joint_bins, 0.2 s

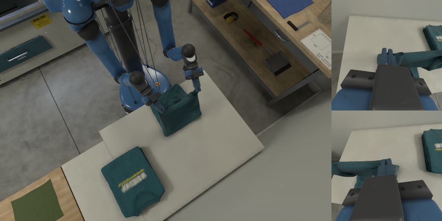R joints -15 17 131 -2 -89 1, 595 -89 273, 83 18 -53, 21 -98 0, 4. L joints -4 16 132 7 -90 -4, 597 155 274, 83 -17 -53, -20 -98 0, 4. Torso joints 638. Base. Camera 867 -230 1243, -26 16 -95, 52 85 0

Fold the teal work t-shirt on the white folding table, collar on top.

127 119 135 127 134 129 0 128 119 135 129 133 127 0 128 128 128 128
